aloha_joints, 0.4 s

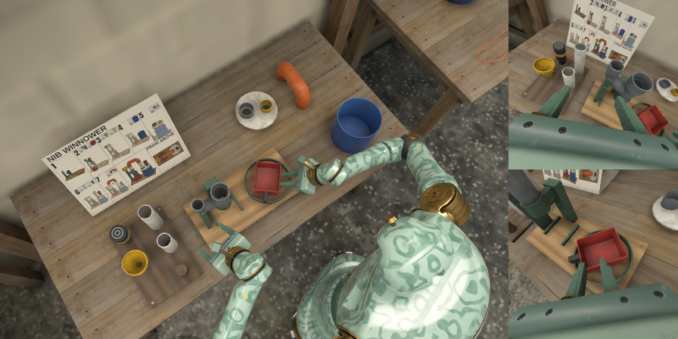R joints 45 45 -54 126 49 -79 -117, 513 -131 115, 63 33 -71, 44 -90 -2, 24. L joints 76 50 -60 130 71 -107 -81, 553 196 275, 77 -5 -64, -6 -100 1, 82. Torso joints 254. Base. Camera 326 296 1495, 20 -27 -94, -79 -61 0
[1.333, 0.874, -1.046, 2.277, 1.247, -1.864, -1.412, 0.74, 0.790, 0.782, -0.945, 2.195, 0.863, -1.377, -2.034, 0.22, 0.254, 0.000, 0.000, 0.000]

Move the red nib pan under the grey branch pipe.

[1.333, 0.874, -1.045, 2.277, 1.248, -1.864, -1.412, 0.74, 0.790, 0.783, -0.945, 2.195, 0.863, -1.377, -2.034, 0.22, 0.254, 0.023, 0.114, -0.102]
